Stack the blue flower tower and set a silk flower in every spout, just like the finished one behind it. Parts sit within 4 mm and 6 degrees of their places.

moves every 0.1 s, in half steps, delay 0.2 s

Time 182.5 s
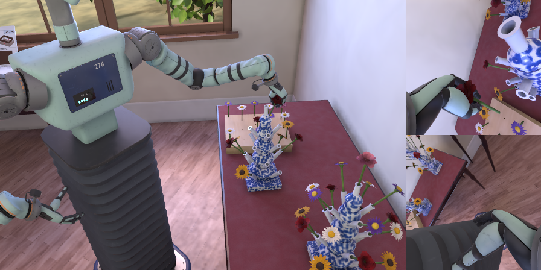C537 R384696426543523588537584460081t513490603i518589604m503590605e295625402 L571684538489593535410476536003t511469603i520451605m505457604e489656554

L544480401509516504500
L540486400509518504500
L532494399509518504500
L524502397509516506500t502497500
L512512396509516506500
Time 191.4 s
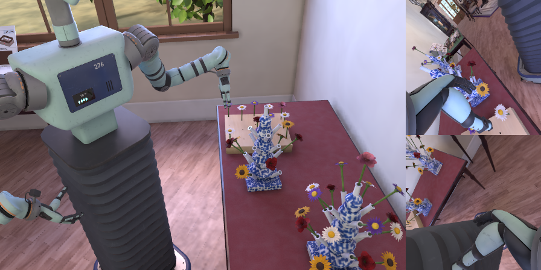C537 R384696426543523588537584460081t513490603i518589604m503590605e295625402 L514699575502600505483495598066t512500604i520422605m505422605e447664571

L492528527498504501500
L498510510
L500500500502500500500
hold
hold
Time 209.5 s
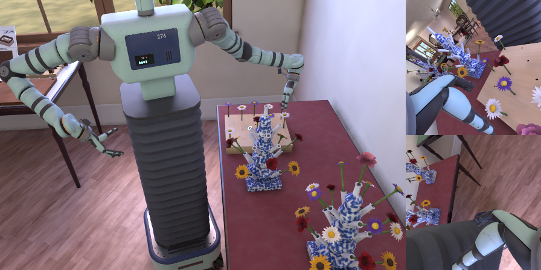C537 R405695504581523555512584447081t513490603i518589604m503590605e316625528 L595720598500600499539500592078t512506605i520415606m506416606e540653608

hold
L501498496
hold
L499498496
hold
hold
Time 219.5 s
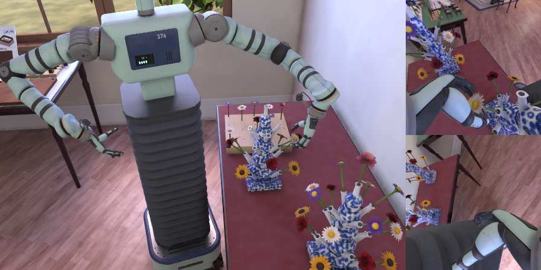C537 R405696504581523555512584447081t513490603i518589604m503590605e316625528 L578694495453577543499451587056t513495605i520427605m505427605e573637563

hold
L501494498
L507486494
L514474490
L519458486498502499500
L524444495495504497500
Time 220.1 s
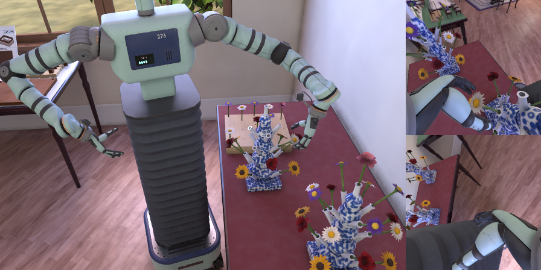C537 R405696504581523555512584447081t513490603i518589604m503590605e316625528 L579692494453577543499450587065t513500604i520422605m505422605e574636562

L520440534490508495500
L512444574487510491500e508460589
L502454599485512492500e497462609
L497468609485514492500e484470613
L495482610486514494500e470486609
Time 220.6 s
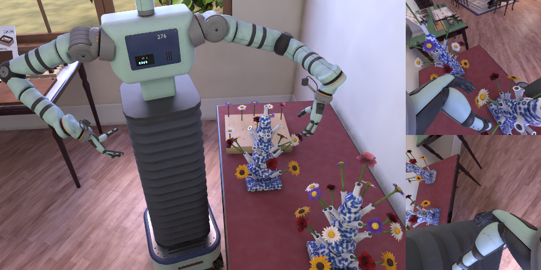C537 R405696504580523555512584447081t513490603i518589604m503590605e316625528 L584680500459582540501457590065t513500604i520422605m505422605e576628571

L493494609488514493500
L492502607488514493500
L495510608488514493500
L495518608487512491500
L492524607489512491500e420532576
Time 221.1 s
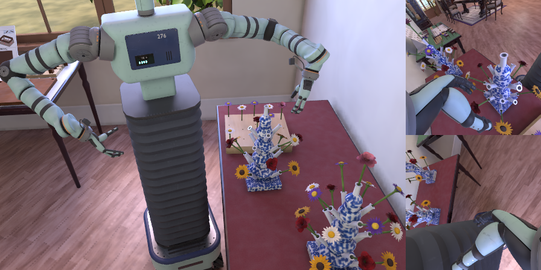C537 R405696504581523555512584447081t513490603i518589604m503590605e316625528 L583677532472591531511471595065t513500604i520422605m505422605e562627606

L492530607489514493500
L491536603488514493500
L490544601487514491500
L491548597487514491500
L493552594487512491500
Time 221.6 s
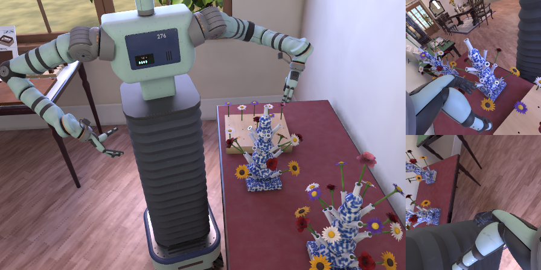C537 R405696505581523555512584447081t513490603i518589604m503590605e316625528 L580685561483596520520483596065t513500604i520422605m505422605e539635622

L494558592487512491500e434538509
L493564588489512491500e443540498
L494570583489514491500e454538493
L494574579487514491500e468538484
L493578569487512491500
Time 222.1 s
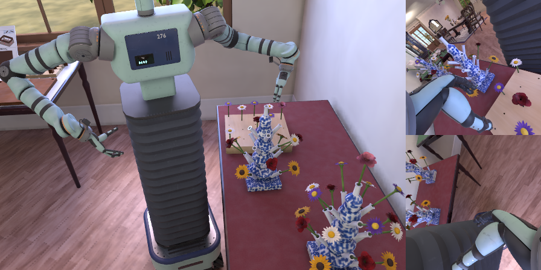C537 R405695504581523555512584447081t513490603i518589604m503590605e316625528 L578701586493599509531494595065t513500604i520422605m505422605e523645624

L494568543491508492500
L496556520496506495500
L498532507
L500512500
hold
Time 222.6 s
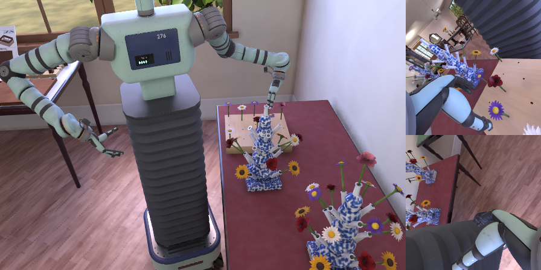C537 R405695504581523555512584447081t513490603i518589604m503590605e316625527 L577720598500600499539501592065t513500604i520422605m505422605e521652618

hold
hold
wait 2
L501498496
hold
hold
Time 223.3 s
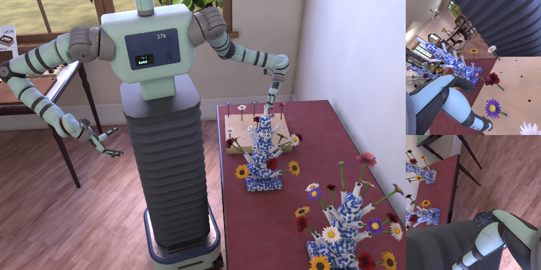C537 R405695504581523555512584447081t513490603i518589604m503590605e316625528 L577720599500600500539500592065t513500604i520422605m505422605e521653618

hold
L501520496t500495500i500505500m501505500
L501542496
L501550496t500495500i500505500m500505500
L501548496t500495500i500504500m500504500
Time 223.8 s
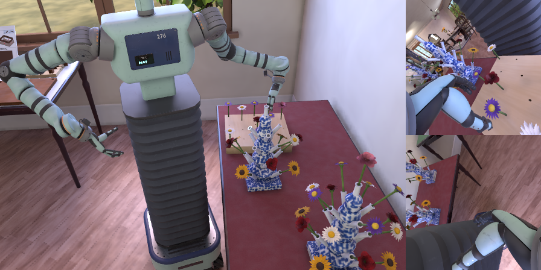C537 R405696504581523555512584447081t513490603i518589604m503590605e316625528 L577725598500600500539500592059t513497604i520426605m506425605e523655615

L501538498i500502500m500502500
L500526500t500492500i499504500m500504500
L500514500t500499500i500501500m500501500
L501506498t500495500i500503500m500503500
Lt500502500i500499500m500499500
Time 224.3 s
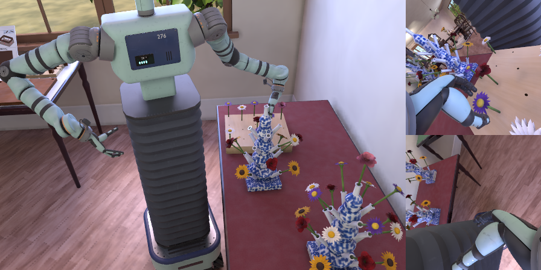C537 R405695504581523555512584447081t513490603i518589604m503590605e316625528 L577735598500600500539500592047t513490604i520430605m505430605e526659610

L499498498
Lm500499500
Lt500501500
Lt500497500i500503500m500503500
Lt500495500i500505500m500505500
Lt500495500m500505500
Lt500495500i500505500m500505500
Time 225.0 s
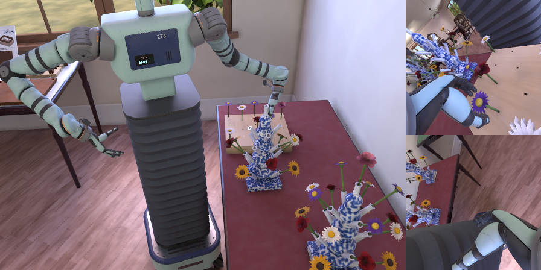C537 R405696504581523555512584447081t513490603i518589604m503590605e316625528 L577735598500600500539500592049t513491605i520430605m505430605e526659610

Lt500496500i500505500m500505500
Lt500499500i500505500m500505500
Li500501500m500501500
Lt500493499i500502499m500502499
Lt501487498i499504499m500503499
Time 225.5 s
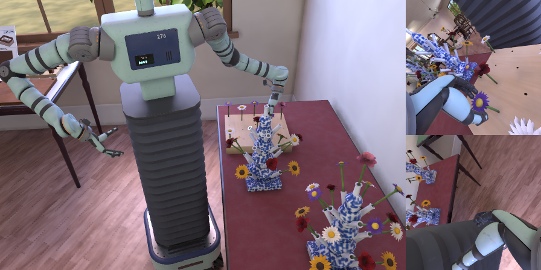C537 R405696504581523555512584447081t513490603i518589604m503590605e316625528 L577735598500600500539500592038t513488605i520437606m505437606e526659610

Lt501485497i499506499m500505498
hold
L501490498t501486498i499508499m500507498
L499482498
L499476498
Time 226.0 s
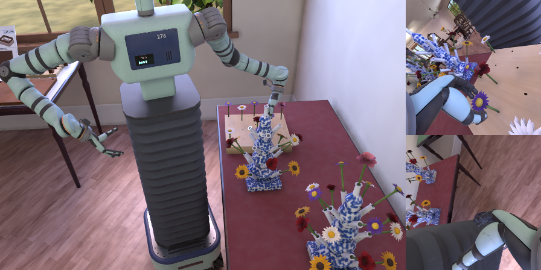C537 R405695504581523555512584447081t513490603i518589604m503590605e316625528 L577735598500600500539500592036t513485604i520436605m505437605e526659610

L499470498
L499468498
L499468498
L500458500
L503444495499498502500
